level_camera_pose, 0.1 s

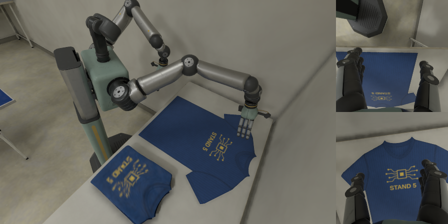R 499 721 574, 23 95 -20, -61 -2 -80, 126, tips 0 -75 145, 23 74 147, 0 74 147, -23 74 147. L 13 738 955, 0 100 0, 61 0 79, 126, tips 0 76 145, 23 -74 147, 0 -74 147, -23 -74 147. Base. Camera 942, 5 74 67, 100 -7 0
R625680393523595480439498420126t500500500i500500500m500500500r500500500 L503685489500600500561500579126t500500500i500500500m500500500r500500500 B500500500

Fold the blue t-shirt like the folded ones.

R625680394523595480440498420126 L503684489500600500561500579126 B537463519
